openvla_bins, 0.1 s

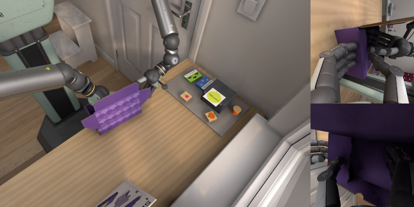R -177 20 908, 51 47 72, -63 78 -6, 94, tips 0 -52 150, 23 60 150, 0 60 150, -23 65 149. L -89 -41 938, -70 71 -2, -41 -42 -81, 27, tips 0 23 145, 23 -21 147, 0 -22 147, -23 -21 146. Base. Camera 1608, 5 -56 -83

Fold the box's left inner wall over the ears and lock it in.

128 129 129 126 125 128 127 128 129 128 128 128 128 128 128 128 128 127 127 128 128 128 128 128 128 55 128 128 128 128 128 129 128 128 128 128 128 128 128 128 128
